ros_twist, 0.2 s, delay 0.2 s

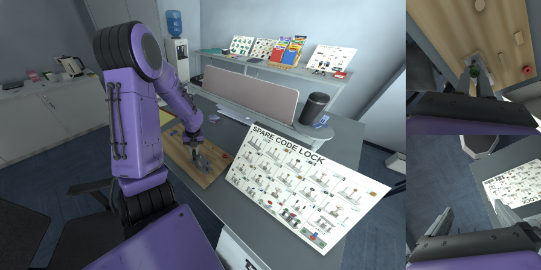R 462 -165 461, 0 0 -100, 0 100 0, 94. L 324 488 89, 0 0 -100, 89 -46 0, 19. Base. Head 56 42. Camera 98 69 627, 42 62 -67, 83 -56 0

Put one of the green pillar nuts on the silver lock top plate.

right_twist: {linear: {x: 0.000, y: 0.000, z: 0.000}, angular: {x: 0.00, y: 0.00, z: 0.00}}
right_gripper: {position: 0.094}
left_twist: {linear: {x: 0.000, y: 0.000, z: 0.000}, angular: {x: 0.00, y: -0.02, z: -0.21}}
left_gripper: {position: 0.000}
cmd_vel: {linear: {x: 0.000, y: 0.000}, angular: {z: 0.00}}
head: {pan: 0.00, tilt: 0.00}
